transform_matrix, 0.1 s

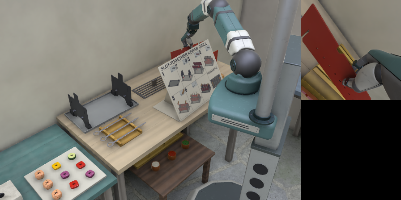R 504 -536 140, -37 -12 -92, 89 -31 -32, 0, tips 18 42 124, 24 55 125, 4 54 125. Base. Camera -146 1130 1042, 40 -70 -59, -88 -48 -2
matrix: 0.250 0.895 -0.370 0.504 0.942 -0.313 -0.121 -0.536 -0.224 -0.319 -0.921 0.140; gripper: 0.000; thumb: 0.018 0.042 0.124; index: 0.024 0.055 0.125; middle: 0.004 0.054 0.125
base: 0.000 0.000 0.000

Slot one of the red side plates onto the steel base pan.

matrix: 0.266 0.902 -0.341 0.529 0.942 -0.318 -0.105 -0.485 -0.203 -0.293 -0.934 0.172; thumb: 0.016 0.067 0.112; index: 0.020 0.040 0.119; middle: 0.004 0.047 0.120
base: 0.000 0.000 0.001
